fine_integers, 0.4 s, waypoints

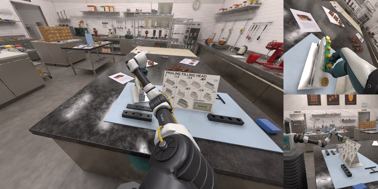R 437 -700 198, 1 0 -100, 37 -93 0, 7, tips 15 36 124, 24 57 125, 6 58 125, -10 43 56, -22 42 51. Base. Head -58 34. Camera 56 -82 564, 41 -70 -58, -85 -53 3
43672,-69963,19847,30829,5971,85,690,1457,3559,12405,2379,5654,12474,589,5843,12477,-1047,4315,5575,-2198,4192,5062,0,0,0,-10164,5986

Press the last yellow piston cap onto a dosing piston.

43722,-69953,19576,30822,5975,81,0,1615,5673,11598,2139,4595,12051,550,4673,11875,-1023,4260,5600,-2156,4189,5058,5,-3,1,-10156,5985
